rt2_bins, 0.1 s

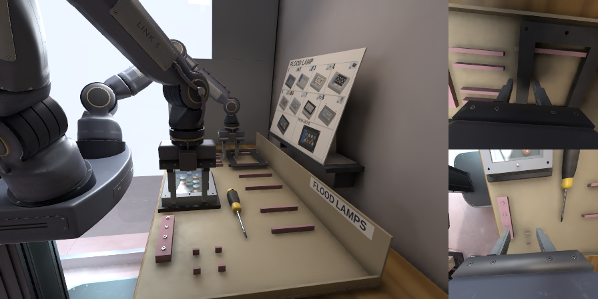R 366 -228 120, 0 0 -100, 100 0 0, 55. L 552 277 33, 0 0 -100, 100 0 0, 42. Base. Camera 369 -672 365, 15 94 -30, 99 -15 2

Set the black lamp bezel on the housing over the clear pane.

0 128 128 128 128 128 128 128 128 128 128 128 128 128 212 128 128 128
